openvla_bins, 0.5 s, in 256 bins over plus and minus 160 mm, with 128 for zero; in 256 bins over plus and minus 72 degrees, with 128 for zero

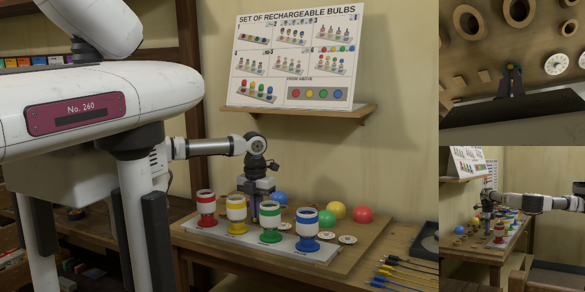R 117 210 1374, 6 97 23, 81 9 -58, 7. Base. Camera 1378, -6 -97 -23

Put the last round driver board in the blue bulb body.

132 87 105 128 128 128 21 128 128 128
